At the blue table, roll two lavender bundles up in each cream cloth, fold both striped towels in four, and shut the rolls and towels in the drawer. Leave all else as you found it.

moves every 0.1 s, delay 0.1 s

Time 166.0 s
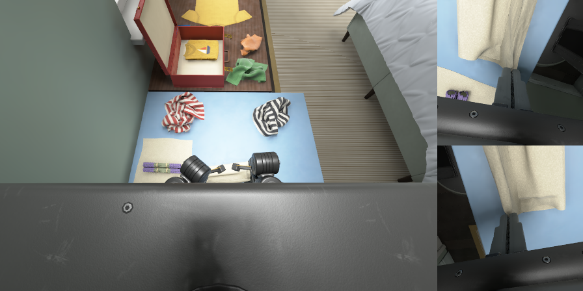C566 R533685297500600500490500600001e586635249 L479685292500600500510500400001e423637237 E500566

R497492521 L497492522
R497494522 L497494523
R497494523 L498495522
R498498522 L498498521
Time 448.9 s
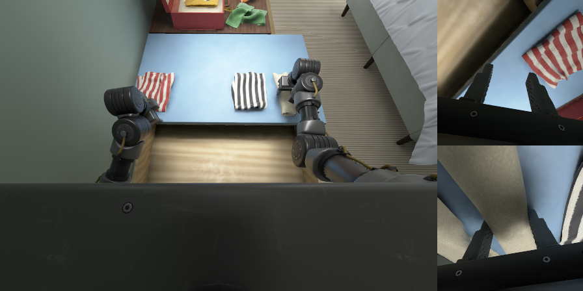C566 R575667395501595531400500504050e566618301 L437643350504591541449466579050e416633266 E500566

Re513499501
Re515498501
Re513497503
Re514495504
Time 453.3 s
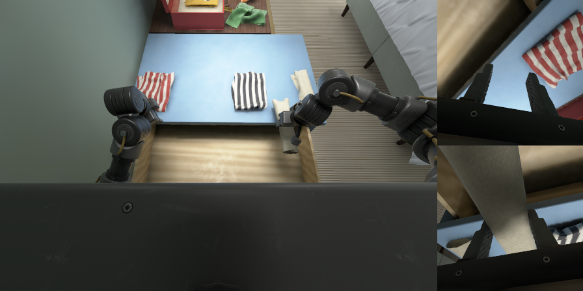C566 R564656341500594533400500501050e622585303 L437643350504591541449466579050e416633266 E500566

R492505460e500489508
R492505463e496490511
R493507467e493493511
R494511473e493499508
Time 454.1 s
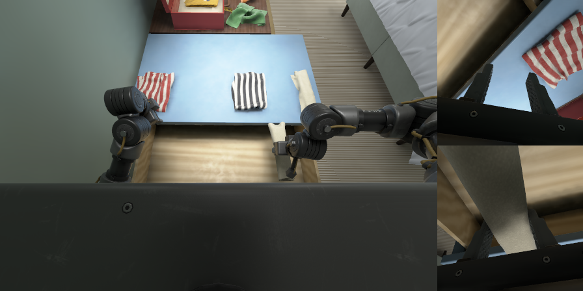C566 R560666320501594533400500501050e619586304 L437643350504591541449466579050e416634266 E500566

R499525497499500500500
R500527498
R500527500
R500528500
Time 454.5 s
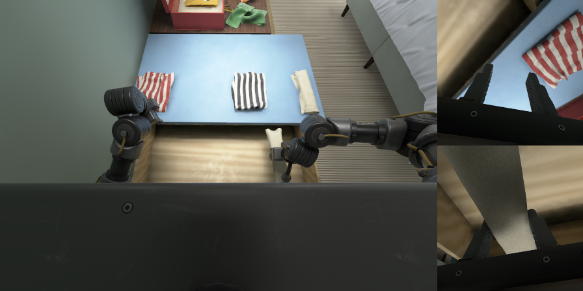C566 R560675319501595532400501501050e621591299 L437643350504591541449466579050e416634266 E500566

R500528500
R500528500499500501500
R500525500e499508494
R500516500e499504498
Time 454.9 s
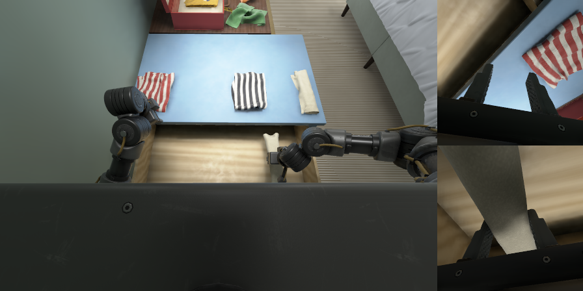C566 R560687319501595531400500501050e621596293 L437643350504591541449466579050e416633266 E500566

R500505500501499500500
hold
hold
hold
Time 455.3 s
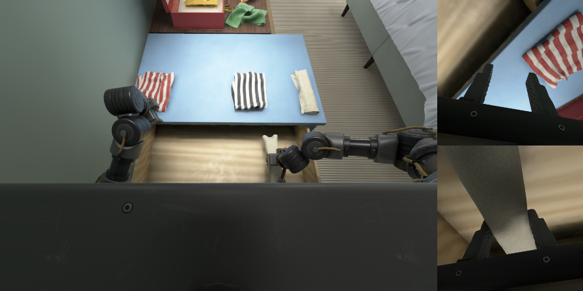C566 R560689319500595531400500501050e621597293 L437643350504591541449466579050e416633266 E500566

hold
hold
R501508500
R503516500
R505520499
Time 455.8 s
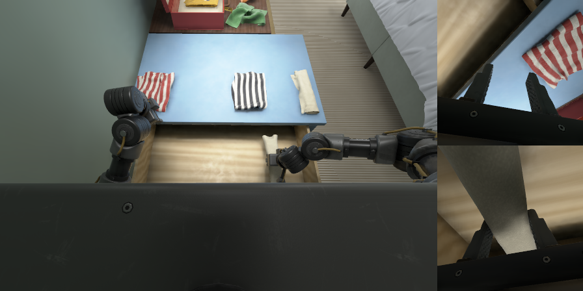C566 R560693319500595531400500501050e621598292 L437643350504591541449466579050e416633266 E500566

R506519500
R508515500
R511511500
R514508499
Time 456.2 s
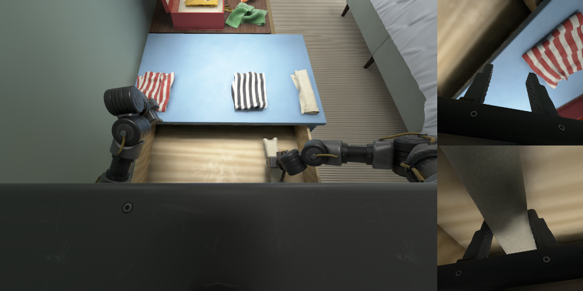C566 R564699319500595531400500500050e622599289 L437643350504591541449466579050e416633266 E500566

R515508500
R515509500e505496498
R514509500
R514508500
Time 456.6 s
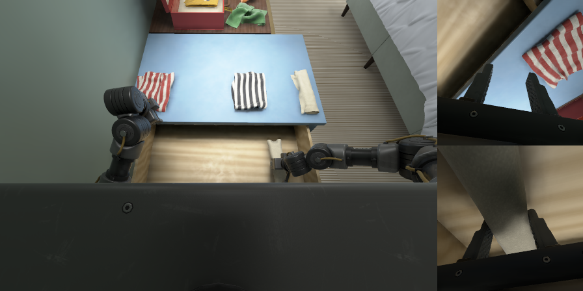C566 R569702319500595531400500500050e623599288 L437643350504591541449466579050e416633266 E500566

R514508499
R514507500
R513506500
R507503500
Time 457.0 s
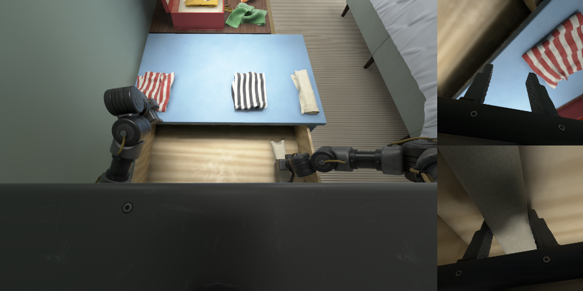C566 R575706319500595531400500501050e625598286 L437643350504591541449466579050e416633266 E500566

hold
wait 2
R500500500
R501501500
R503504500
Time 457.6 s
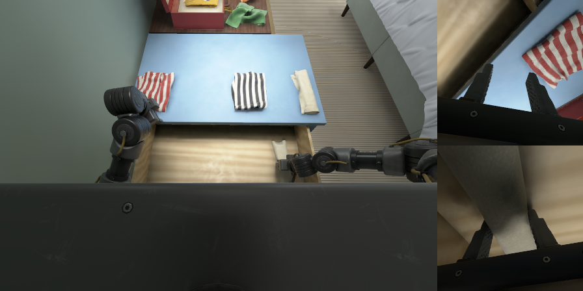C566 R576706319500595531400500500050e626598286 L437643350504591541449466579050e416633266 E500566

R503505499
R502503499
hold
R501501500
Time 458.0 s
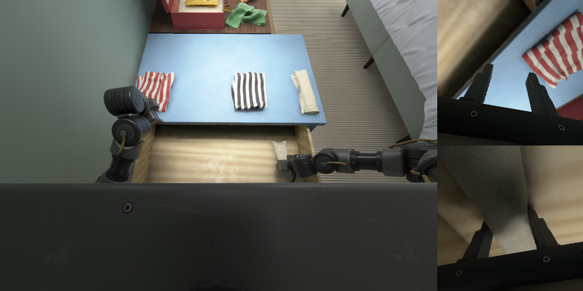C566 R577707319500595531400500500050e626598285 L437643350504591541449466579050e416633266 E500566

hold
hold
hold
R500500500499500500524
hold
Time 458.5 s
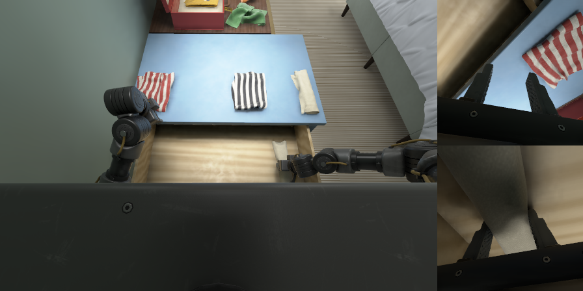C566 R577707319500595531400500500050e626598285 L437643350504591541449466579050e416633266 E500566

R500499500
hold
hold
hold
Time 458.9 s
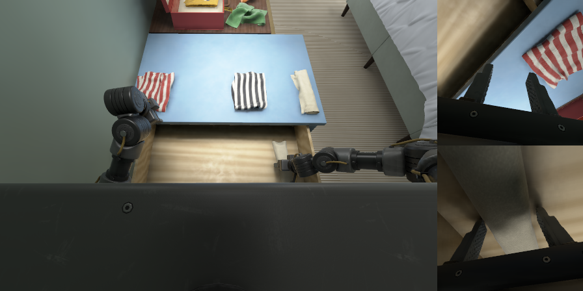C566 R577707319500595531400500500074e626598285 L437643350504591541449466579050e416633266 E500566

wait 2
R500498500
R500491499
R500482499
R500478498
R500477498e509487501
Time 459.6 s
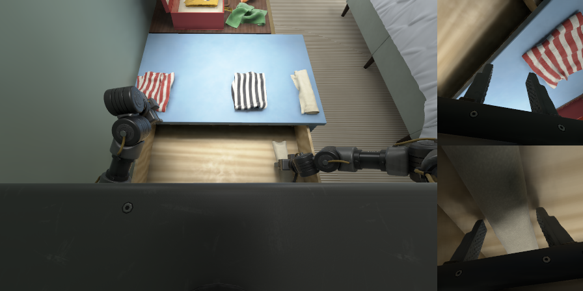C566 R577704319500595531400500501074e628596285 L437643350504591541449466579050e416633266 E500566

R500477498e508487502
R500479498e507488501
R500487499e505493500
hold
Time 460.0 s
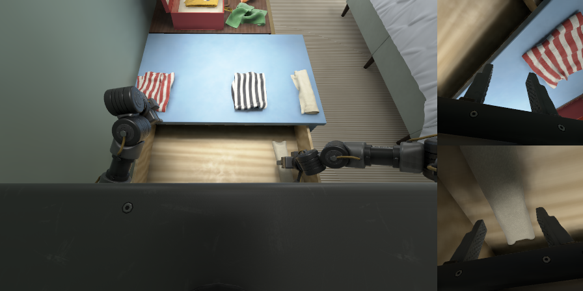C566 R577695318500595531400500500074e631591285 L437643350504591541449466579050e416633266 E500566

hold
hold
hold
R501483507
R502467514
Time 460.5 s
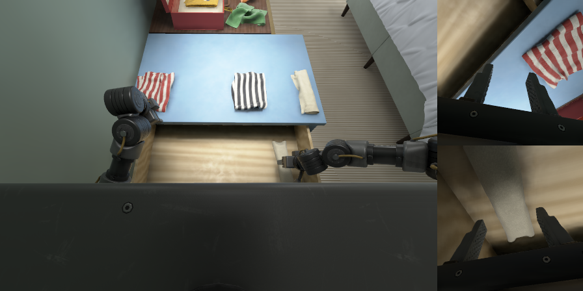C566 R577693318500595531400500500074e632590285 L437643350504591541449466579050e416633266 E500566

R503458519
R503460519e504477514
R504460520e503476515
R505462521e502477514
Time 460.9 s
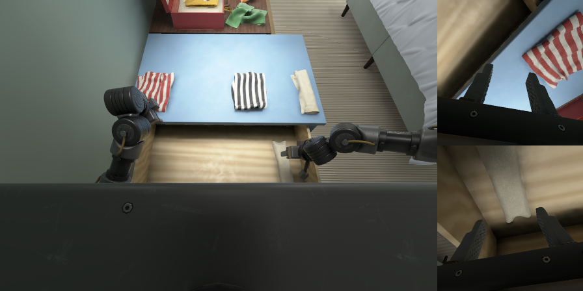C566 R578677325500595531400500500074e635580290 L437643350504591541449466579050e416633266 E500566

R508465522e502478511
R510467525500501500503e503477510
R513470527
R514472528500500499500
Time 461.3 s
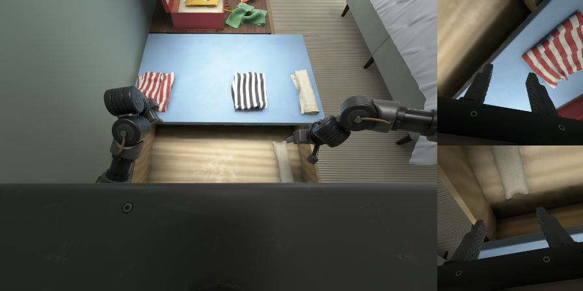C566 R581664333500595531400500501074e636573293 L437643350504591541449466579050e416633266 E500566

R514475530
R514478531
R514483535
R513488538
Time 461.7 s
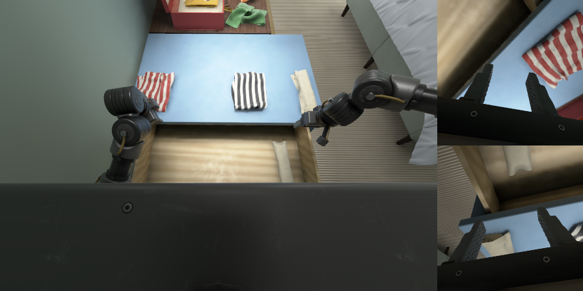C566 R587653346500595531400500501077e637566296 L437643350504591541449466579050e416633266 E500566

R513493541
R512496542
R513497542e488496516
R512497542e486494518
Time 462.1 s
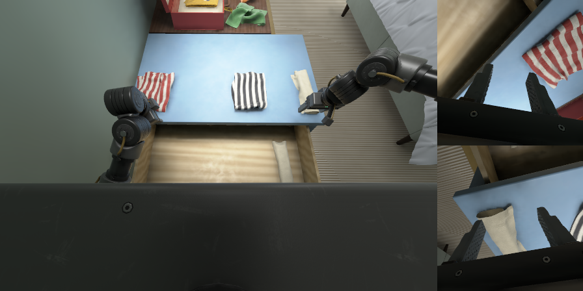C566 R593650364500595530400500501077e632563302 L437643350504591541449466579050e416633266 E500566

R513497543
R512498542
R512497542
R511497540
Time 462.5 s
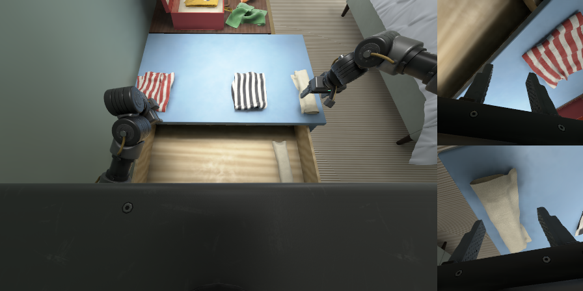C566 R598649381500595530400500501077e624562311 L437643350504591541449466579050e416633266 E500566

R508498526501500500500
R503499510
hold
hold
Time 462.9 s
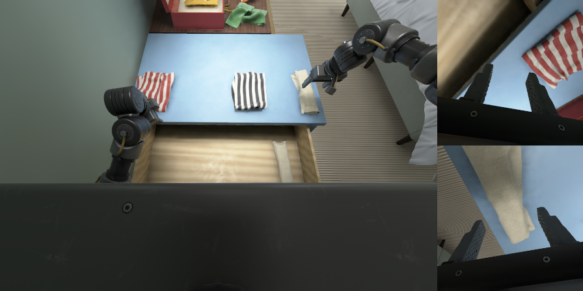C566 R601648390500595531400500501077e620562314 L437643350504591541449466579050e416633266 E500566

hold
R501509505
R502518509
R502524511
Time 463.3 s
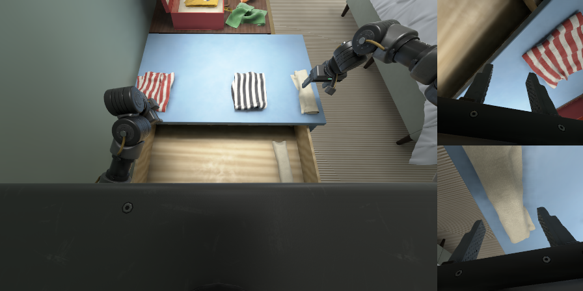C566 R601651391500595531400500501077e618564316 L437643350504591541449466579050e416633266 E500566

R502523511500499500500
R501519509
R500516506
R500514505
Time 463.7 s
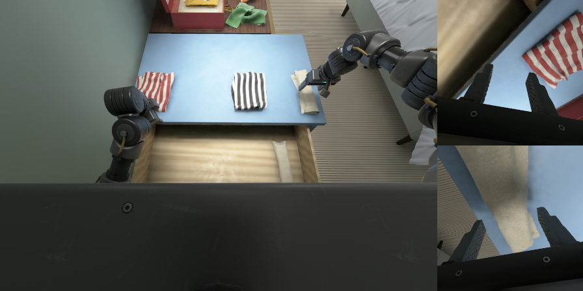C566 R601659395500595531400500500077e611569319 L437643350504591541449466579050e416633266 E500566

R500514505
R500514505
R500514504
R500508503
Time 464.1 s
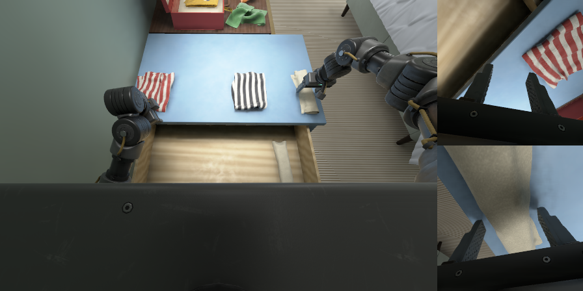C566 R601665397500595531400500500077e606573321 L437643350504591541449466579050e416633266 E500566

hold
hold
R500500499500500500497
R500500500500500500496
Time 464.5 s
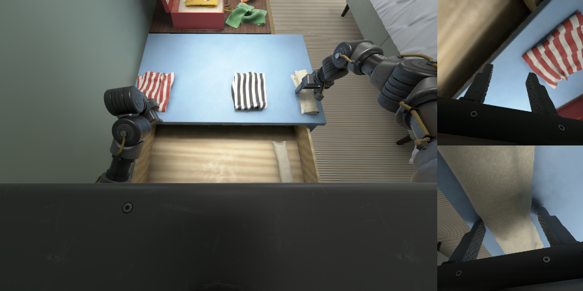C566 R601667398500595531400500500077e605573321 L437643350504591541449466579050e416633266 E500566

R500500500
R500500500500500500497
hold
R500500500500500500497
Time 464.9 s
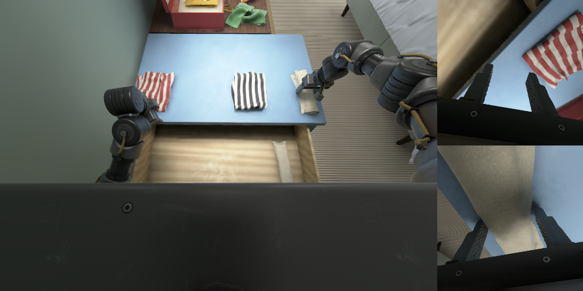C566 R602667398500595531400500500070e605573321 L437643350504591541449466579050e416633266 E500566

hold
R500499500500500500497
hold
R500499500500500500497
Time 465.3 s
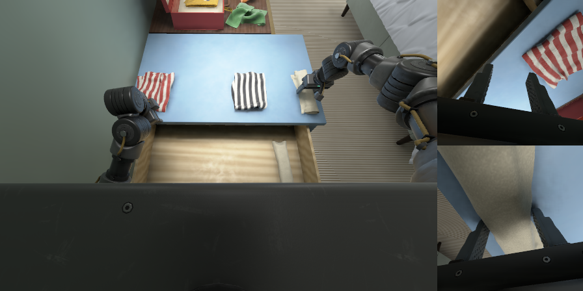C566 R601667398500595531400500500064e605573321 L437643350504591541449466579050e416633266 E500566

hold
R500500500500500500497
hold
R500500500500500500497
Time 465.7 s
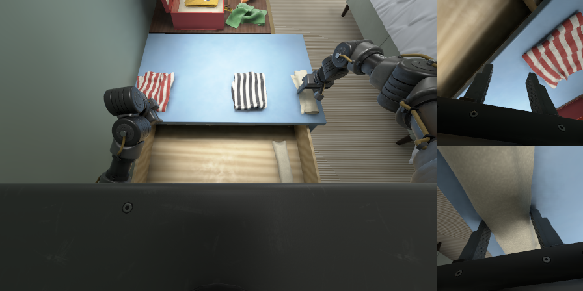C566 R602666398500595531400500500058e605573321 L437643350504591541449466579050e416633266 E500566

hold
R500500499500500500497
hold
R500500500500500500497
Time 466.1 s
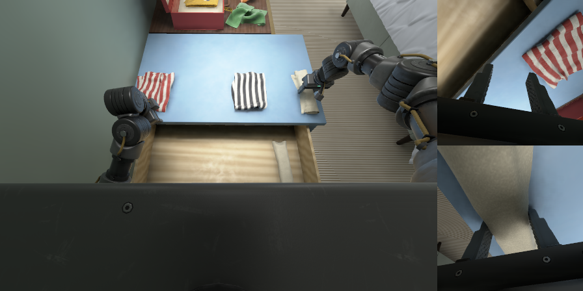C566 R601667398500595531400500500052e605573321 L437643350504591541449466579050e416633266 E500566

hold
hold
hold
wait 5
R498493497
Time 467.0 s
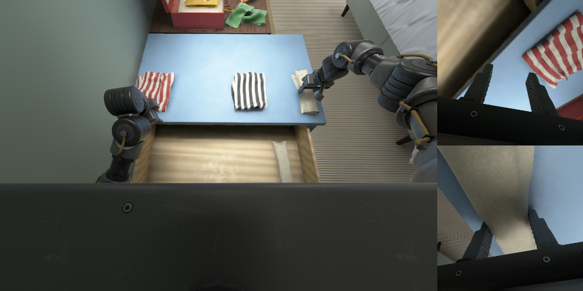C566 R601666398500595531400500500051e605573321 L437643350504591541449466579050e416633266 E500566

R497486495
R497482493500501500496e517486495
R496483492500501500508
R494484490
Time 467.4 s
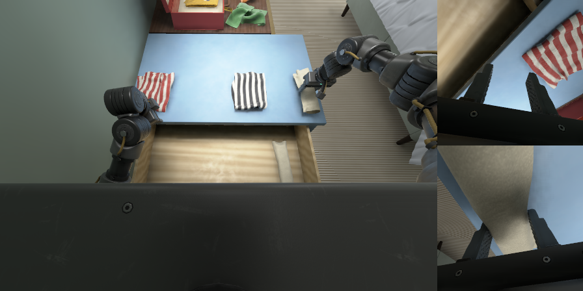C566 R600660395500595531400500501048e611569319 L437643350504591541449466579050e416633266 E500566

R493486487500500500497
R490490480
R486494474
R485497471500500500497
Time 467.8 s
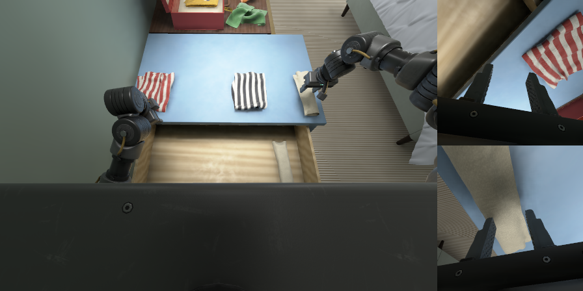C566 R596656388501595531400500501045e619567314 L437643350504591541449466579050e416633266 E500566

R491499481
R497500494500500500497
R499501500
R499500501499500500497
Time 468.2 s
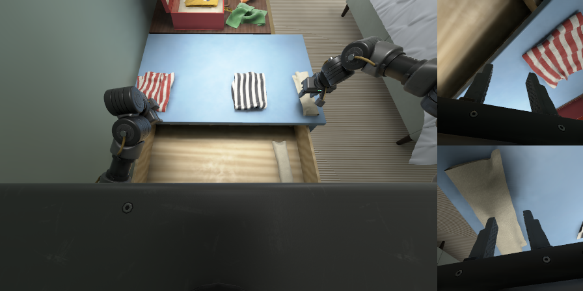C566 R594656383501595532400500501039e622567312 L437643350504591541449466579050e416633266 E500566

R500500500
R500499500500500501497
R500500499
R500500499500500500497
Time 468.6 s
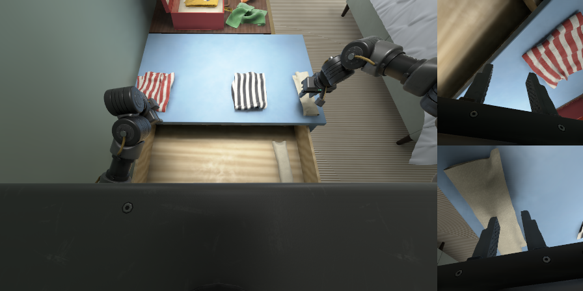C566 R594656383500595531400500501033e621567312 L437643350504591541449466579050e416633266 E500566

hold
R500500500500500500497
hold
R500500500500500500497
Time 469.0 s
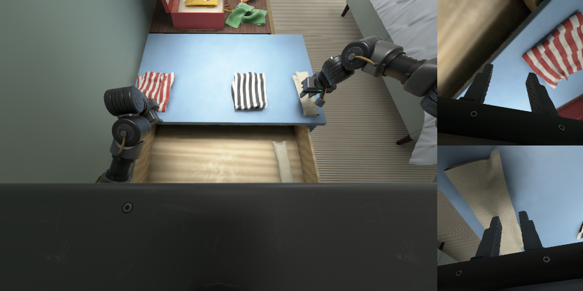C566 R594656383500595531400500501027e622567312 L437643350504591541449466579050e416633266 E500566

hold
R500500500500500500497
hold
R500500500500500500497
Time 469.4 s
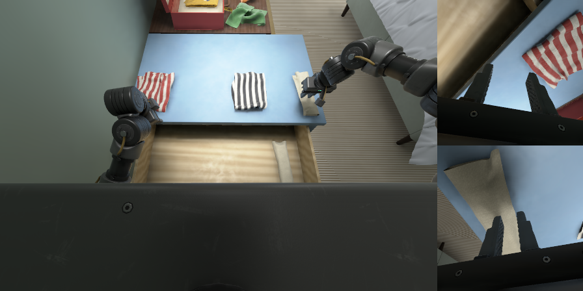C566 R594656383500595531400500501021e622567312 L437643350504591541449466579050e416633266 E500566

hold
R500500499500500500497
hold
R500499500500500500497
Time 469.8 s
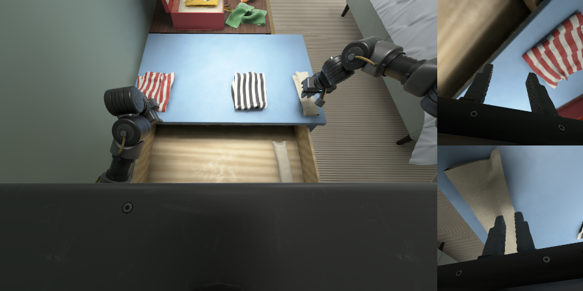C566 R594656383500595531400500501015e622567312 L437643350504591541449466579050e416633266 E500566

hold
R500500500500500500497
hold
R500500500500500500497
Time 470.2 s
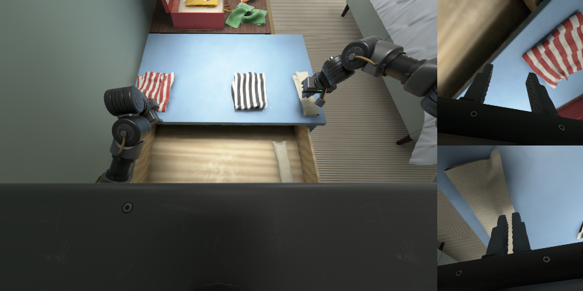C566 R594656383500595531400500501008e622567312 L437643350504591541449466579050e416633266 E500566

hold
R500499501500500500535
R504496505498500500500
R507494509496499500540
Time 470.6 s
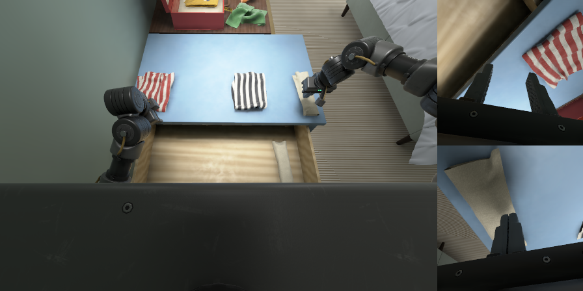C566 R594655384500595530400500501008e621567312 L437643350504591541449466579050e416633266 E500566

R509492512495499500540
R510494512494499499540
R509498511493500499537
R507503510492500500527
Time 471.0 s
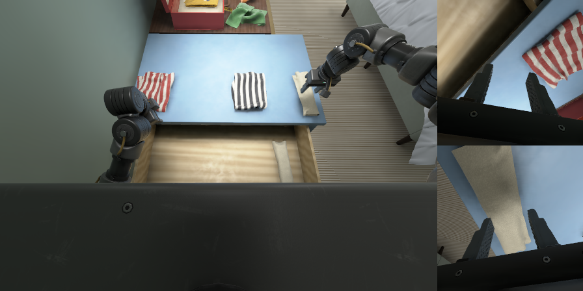C566 R598653388500597523400500500058e617565316 L437643350504591541449466579050e416633266 E500566

R505506510492500500500
R504509507491500500504
R504519498490501501500e444508524
R506513500492502500500e437511520
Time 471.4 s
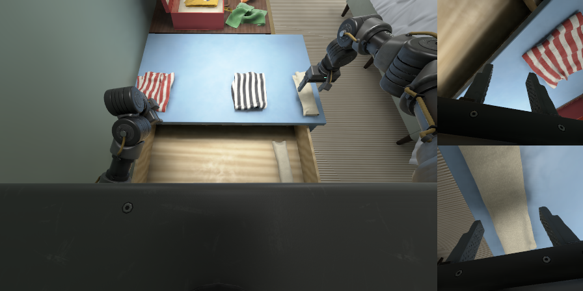C566 R599657391499599511400499500082e601565325 L437643350504591541449466579050e416633266 E500566

R506494512497500498500e442510515
R502484515e464505508
R500491507501499499500
hold
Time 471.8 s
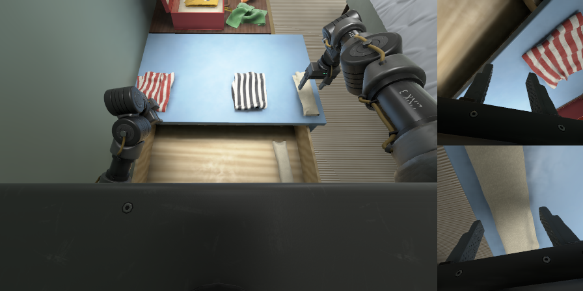C566 R601656394500600506400500500082e581568331 L437643350504591541449466579050e416633266 E500566

hold
hold
hold
R500507501
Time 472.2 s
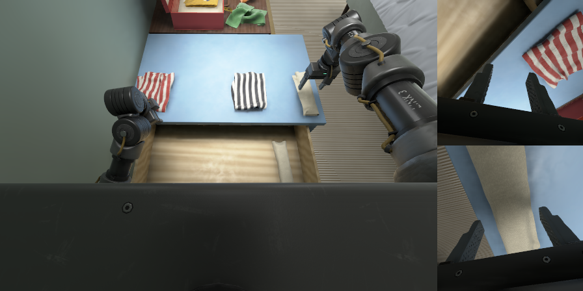C566 R601656394500600507400500500082e580569331 L437643350504591541449466579050e416633266 E500566

R500514501
R500519501
R500518502
R500516501
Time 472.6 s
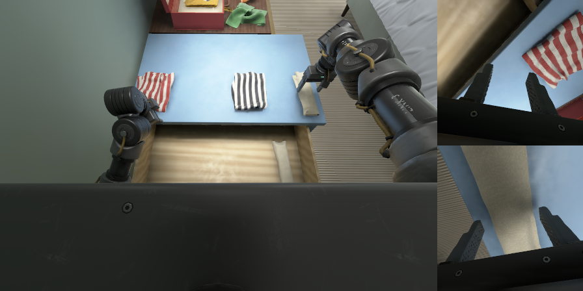C566 R601662395500600506400500500082e580573330 L437643350504591541449466579050e416633266 E500566

R500513501
R500511500e502507497
R500510499501500500497e504503498
R501506499
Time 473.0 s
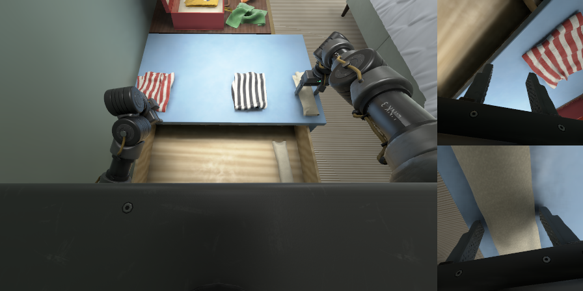C566 R601667395500600507400500500082e580576329 L437643350504591541449466579050e416633266 E500566

hold
R500500500500500500497
hold
R499500500500500501497
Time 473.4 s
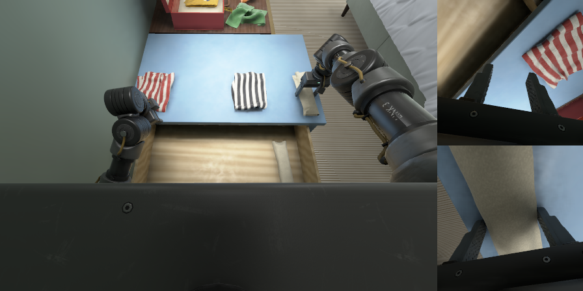C566 R601668394500600507400500500076e581576329 L437643350504591541449466579050e416633266 E500566

hold
R501500500500500500497
hold
R500500500500500500497
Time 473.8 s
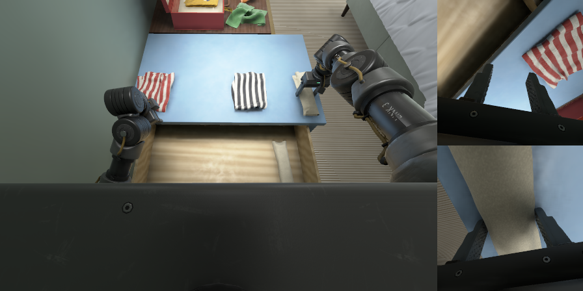C566 R601668395500600507400500500070e581576329 L437643350504591541449466579050e416633266 E500566

hold
R500500500500500500497
hold
R500500500500500500497
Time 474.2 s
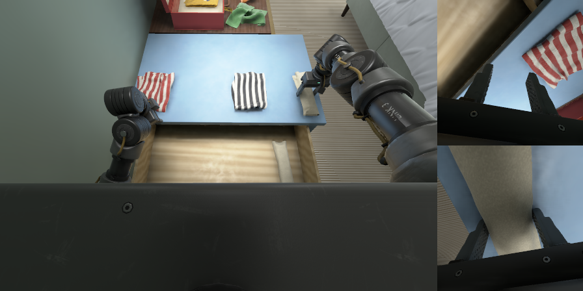C566 R601668395500600507400500500064e581576329 L437643350504591541449466579050e416633266 E500566

hold
R500500500500500500497
hold
R500500500500500500497
